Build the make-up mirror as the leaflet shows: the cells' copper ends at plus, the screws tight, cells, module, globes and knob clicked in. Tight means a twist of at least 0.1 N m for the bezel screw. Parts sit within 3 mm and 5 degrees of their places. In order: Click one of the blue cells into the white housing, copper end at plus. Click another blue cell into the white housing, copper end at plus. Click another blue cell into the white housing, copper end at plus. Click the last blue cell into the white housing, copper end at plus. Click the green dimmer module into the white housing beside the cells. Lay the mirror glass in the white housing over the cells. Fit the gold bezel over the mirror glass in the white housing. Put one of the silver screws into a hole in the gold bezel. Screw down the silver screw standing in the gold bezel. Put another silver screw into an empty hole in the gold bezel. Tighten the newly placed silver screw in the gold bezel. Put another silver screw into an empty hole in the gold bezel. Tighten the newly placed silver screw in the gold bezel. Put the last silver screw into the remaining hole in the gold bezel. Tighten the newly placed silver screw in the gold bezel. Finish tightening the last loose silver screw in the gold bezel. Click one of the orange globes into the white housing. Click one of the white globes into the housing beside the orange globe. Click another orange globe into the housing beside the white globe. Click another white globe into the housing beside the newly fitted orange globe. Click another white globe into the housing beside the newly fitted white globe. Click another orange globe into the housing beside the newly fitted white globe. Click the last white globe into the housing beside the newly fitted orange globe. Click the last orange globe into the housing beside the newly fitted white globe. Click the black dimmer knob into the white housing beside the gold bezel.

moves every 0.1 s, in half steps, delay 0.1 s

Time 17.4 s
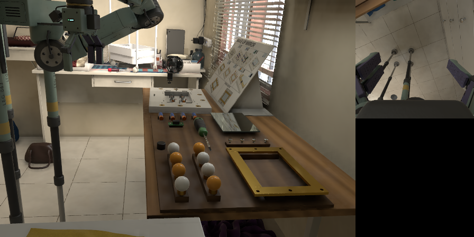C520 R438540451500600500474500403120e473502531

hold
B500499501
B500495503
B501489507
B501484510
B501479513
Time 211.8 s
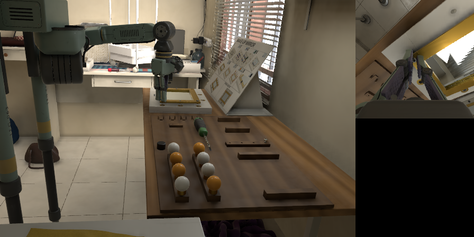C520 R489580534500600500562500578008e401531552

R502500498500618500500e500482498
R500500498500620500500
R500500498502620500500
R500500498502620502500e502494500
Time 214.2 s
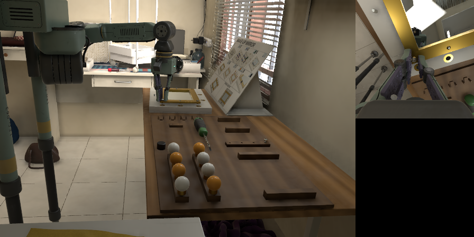C520 R489580533500600500599500483013e401527551

R500500502498380500500
R500500502498380498500
R500500502500380500500
R498500500500380500500e498456487
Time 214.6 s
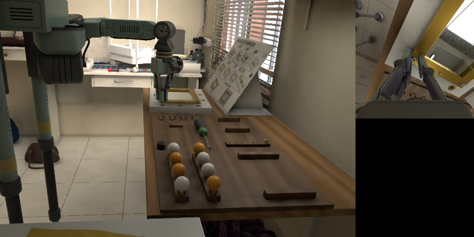C520 R489580534500600500575500566013e400521550

R500500500500380500500
R498500502500380500500
R498500500500380500500e496494497
R498500500500380500500
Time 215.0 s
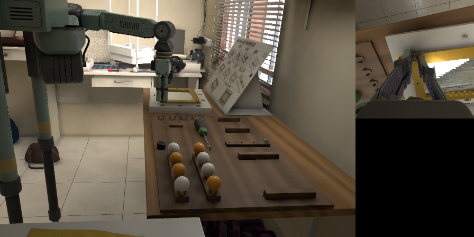C520 R489580534500600500496500600013e399511547

R500500500500380500500e497510504
R498500500500380500500e498506502
R500502498500382500500e500504502
R500500500500380500500e498498500
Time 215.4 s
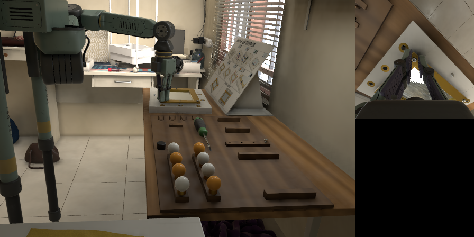C520 R488580534500600500420500560013e399513547

R500500500500380500500e501488496
R500502500500380500500e498504502
R500502498500380500500
R500502498500378500500e502478492
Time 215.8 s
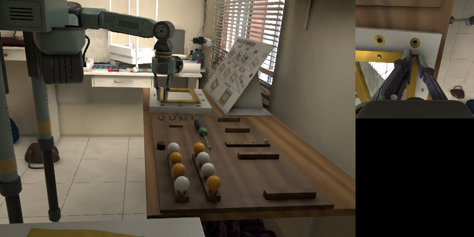C520 R488580534500600500403500476013e399512547

R500502500500390500488
R500502500500430500500
R500502500500474500500
hold
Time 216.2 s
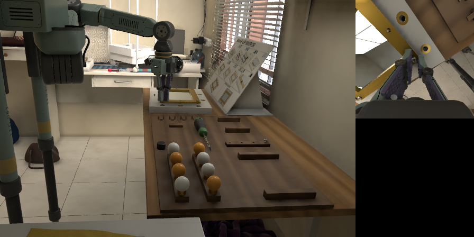C520 R488580533500600500446500416009e399507545

hold
hold
R500502500500508500500
R500502500500550500500
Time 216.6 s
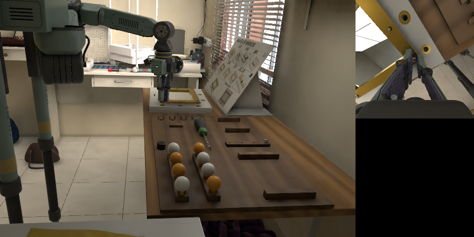C520 R488580533500600500447500415008e399507545

R500502500500594500500
R500502500500614500500
R500502500500622500500e499546516
R500502502500620500500
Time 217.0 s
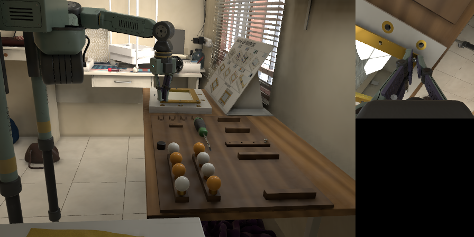C520 R488580533500600500410500457007e399512547

R500502502500618500500
R500502502500622500500
R500502500500624500500
R502502500500620500500e506538509
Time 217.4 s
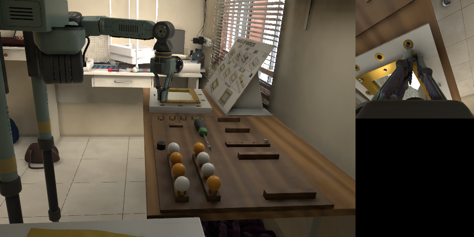C520 R488580534500600500410500544007e399520550

R502502500502618500500
R502502500500620500500
R502502500500620500500
R502502500500620500500
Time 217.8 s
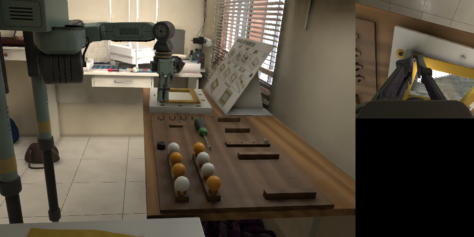C520 R488580534500600500477500597007e400527551

R502502500500618500500
R502502500500622500500
R502502498500620500500e500496500
R502502498500620500500
